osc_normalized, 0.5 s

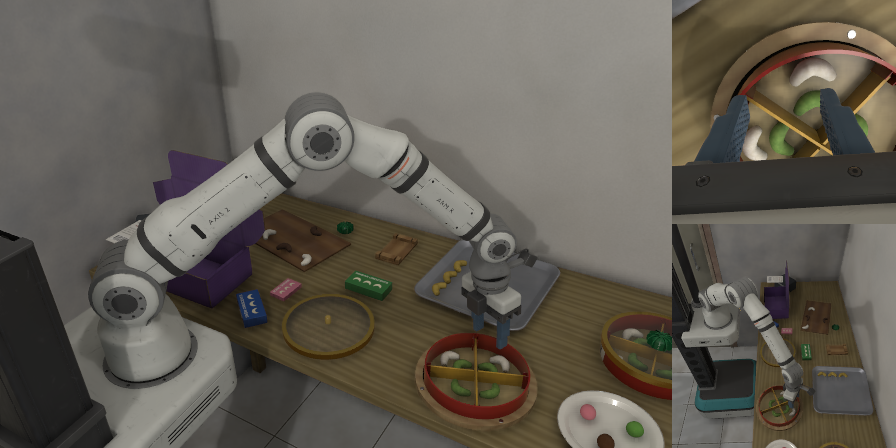R 455 -505 72, 6 -7 -100, -49 -87 3, 54. Base. Camera -420 -696 835, 74 45 -51, 50 -87 -4

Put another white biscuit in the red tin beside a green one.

[0.235, 0.745, 0.053, -0.148, -0.329, -0.333, -0.05, 0.000, 0.000, 0.000]
